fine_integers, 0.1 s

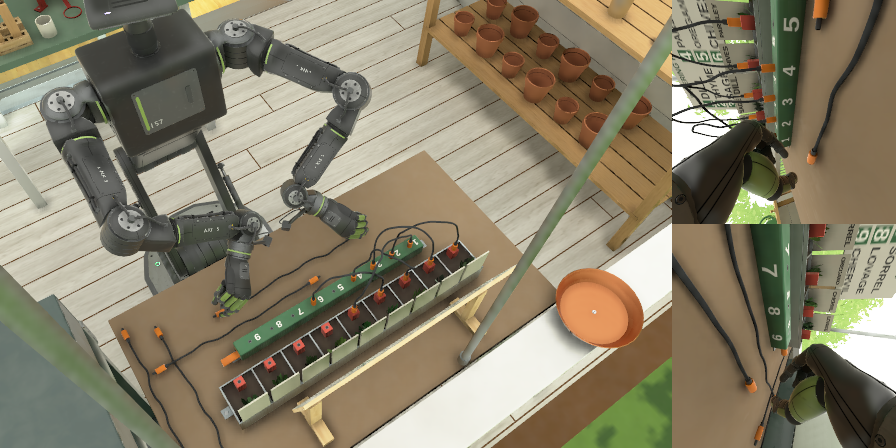R 496 -127 858, -1 -79 -62, 100 -2 2, 12, tips 15 27 124, 15 66 126, 6 43 74, -10 40 66, -22 39 59. L 486 311 853, 2 79 -61, -100 2 -1, 12, tips 15 -27 124, 15 -66 125, 6 -43 74, -10 -40 66, -22 -39 59. Base. Camera 1131 -246 2206, -43 31 -85, 56 83 3
49562,-12724,85791,17039,16501,-8139,1223,1523,2731,12428,1528,6585,12569,618,4323,7397,-993,4023,6599,-2160,3885,5918,48592,31139,85339,-16596,16774,8089,1218,1498,-2734,12440,1534,-6602,12531,622,-4303,7382,-978,-4009,6585,-2155,-3917,5939,0,0,0

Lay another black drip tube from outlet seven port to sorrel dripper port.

49543,-12452,85838,17007,16470,-8168,1226,1533,2699,12428,1515,6528,12565,612,4335,7419,-995,4027,6599,-2139,3882,5927,48570,31404,85249,-16622,16803,8061,1233,1484,-2733,12436,1525,-6613,12520,615,-4317,7407,-979,-4005,6503,-2135,-3918,5951,-54,-57,4
